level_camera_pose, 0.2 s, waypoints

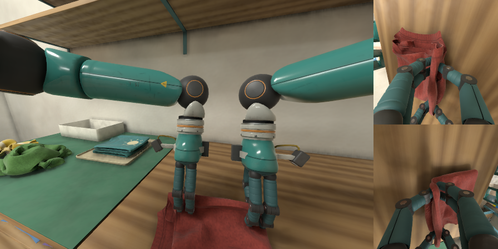R 130 228 191, -4 97 -25, -17 -25 -95, 0, tips 0 -8 144, 12 9 148, -12 9 147. L -1 226 219, -5 96 -26, 17 26 95, 3, tips 0 10 145, 12 -9 148, -12 -9 147. Base. Head 18 14. Camera 285, 0 24 97, 100 0 0
R533557298496597475483475405000t500500500i500500500m500500500 L500557305495596474517526595003t500500500i500500500m500500500 B500500500 E500500

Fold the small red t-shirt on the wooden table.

R533556297496597475483475405000t500524486i500477488m500479488 L500556305495597474517526595000t500475485i500523488m500524487
